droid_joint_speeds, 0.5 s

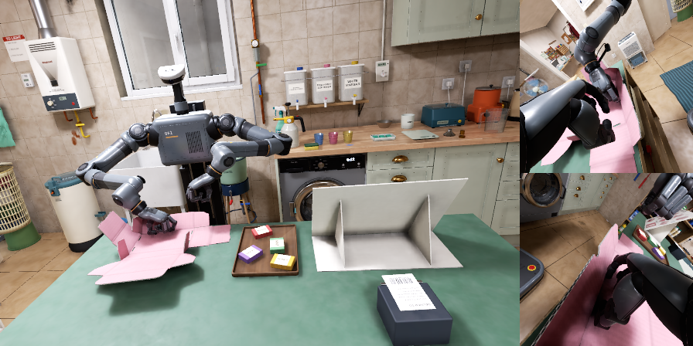R joints 37 56 -50 116 83 -59 -35, 476 -80 1, 1 0 -100, 3 100 0, 27, tips 17 17 107, 27 76 108, 6 44 75, -13 40 67. L joints 29 66 -32 131 90 -58 -23, 456 87 114, 3 -14 -99, -19 97 -14, 4, tips 18 -31 108, 25 -59 109, 6 -44 75, -13 -40 67. Torso joints 662. Base. Camera 1535 336 614, -94 1 -35, 5 99 -10

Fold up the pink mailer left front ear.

[0.00, 0.00, 0.00, 0.00, 0.00, 0.00, 0.00, 0.72, 0.000, 0.000, 0.000, 0.001, 0.001, 0.002, 0.000, 0.000, 0.000, 0.000, 0.000, 0.000, -0.38, 0.30, 0.10, 0.38, -0.08, 0.24, 0.04, 1.00, 0.000, -0.012, 0.000, -0.001, 0.012, 0.000, 0.000, 0.000, 0.000, 0.000, 0.000, 0.000, -0.001, 0.000, 0.000, 0.000]
